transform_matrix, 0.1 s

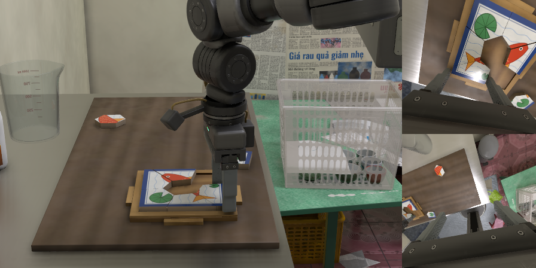R 524 -61 1253, 0 0 -100, 0 -100 0, 110. L 396 437 949, 0 0 -100, 24 -97 0, 83. Base. Camera 336 1394 1426, 9 -92 -37, -100 -10 -1
right matrix: 1.000 0.000 0.000 0.524 0.000 -1.000 -0.001 -0.061 0.000 0.001 -1.000 1.253; gripper: 0.110
left matrix: 0.970 0.243 -0.005 0.396 0.243 -0.970 0.000 0.437 -0.005 -0.002 -1.000 0.949; gripper: 0.083
base: 0.000 0.000 0.000

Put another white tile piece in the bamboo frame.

right matrix: 1.000 0.000 0.001 0.524 0.000 -1.000 -0.001 -0.061 0.001 0.001 -1.000 1.253
left matrix: 0.944 0.329 -0.004 0.395 0.329 -0.944 -0.001 0.430 -0.004 -0.001 -1.000 0.967
